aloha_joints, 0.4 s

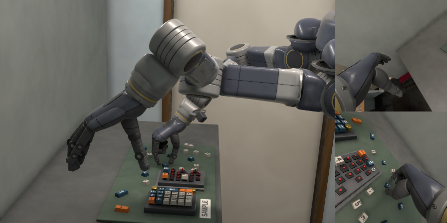R joints 48 79 -109 103 45 -48 53, 500 -128 29, 0 0 -100, 93 37 0, 12, tips 15 28 125, 15 66 126, 6 44 74, -10 40 66, -22 39 59. L joints 5 96 70 74 -54 -101 -70, 523 481 287, 0 0 -100, -100 0 0, 96, tips 15 12 123, 21 -106 124, 4 -106 125, -13 -107 122, -28 -104 102. Torso joints 581. Base. Camera 344 1189 607, 11 -95 -30, -99 -12 2
[0.084, 1.682, 1.218, 1.299, -0.936, -1.767, -1.218, 1.00, 0.015, 0.012, 0.123, 0.021, -0.106, 0.124, 0.004, -0.106, 0.125, -0.013, -0.107, 0.122, -0.028, -0.104, 0.102, 0.836, 1.386, -1.901, 1.804, 0.779, -0.835, 0.926, 0.13, 0.015, 0.028, 0.125, 0.015, 0.066, 0.126, 0.006, 0.044, 0.074, -0.010, 0.040, 0.066, -0.022, 0.039, 0.059, 0.581, 0.000, 0.000, 0.000]

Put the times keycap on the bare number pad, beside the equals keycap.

[0.084, 1.681, 1.219, 1.300, -0.935, -1.767, -1.218, 1.00, 0.015, 0.012, 0.123, 0.021, -0.106, 0.124, 0.004, -0.106, 0.125, -0.013, -0.107, 0.122, -0.028, -0.104, 0.102, 0.835, 1.372, -1.915, 1.794, 0.758, -0.825, 0.933, 0.04, 0.015, 0.033, 0.124, 0.015, 0.059, 0.125, 0.006, 0.044, 0.074, -0.010, 0.040, 0.066, -0.022, 0.039, 0.059, 0.582, 0.000, 0.000, 0.000]
